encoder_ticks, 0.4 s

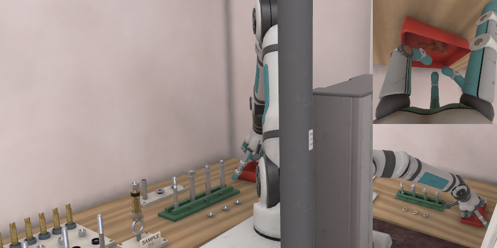R joints 52 14 118 1 20 -21, 411 -449 873, 29 -37 -88, 78 -44 44, 30, tips 0 -23 133, 109 -35 133, 14 19 133, -14 19 132, -109 -35 133. Torso joints 538. Camera -417 850 1337, 65 -73 -20, -76 -65 -5
2641,2211,3385,2054,2278,1811,30,0,-23,133,109,-35,133,14,19,133,-14,19,132,-109,-35,133,538

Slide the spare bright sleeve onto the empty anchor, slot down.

2621,2151,3369,2034,2359,1844,29,0,-23,133,113,-36,129,13,19,133,-14,18,132,-113,-37,128,538
